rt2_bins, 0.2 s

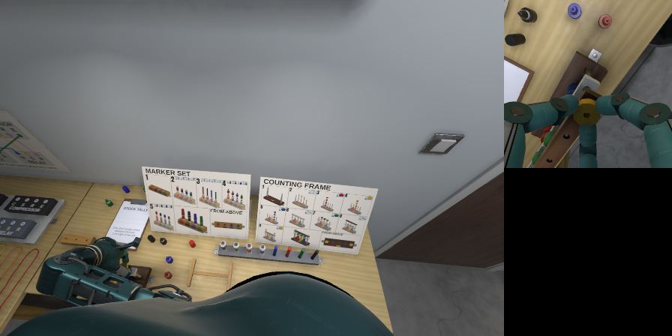R 89 487 953, -1 0 -100, -94 -35 0, 21, tips 0 -20 152, 15 9 151, -16 9 151. Base. Head 25 52. Camera 97 33 1706, 56 26 -79, 42 -91 0

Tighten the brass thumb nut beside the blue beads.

0 128 128 128 128 128 40 245 128 128 128 128 128 128 128 128 128 128 128 128 128 128
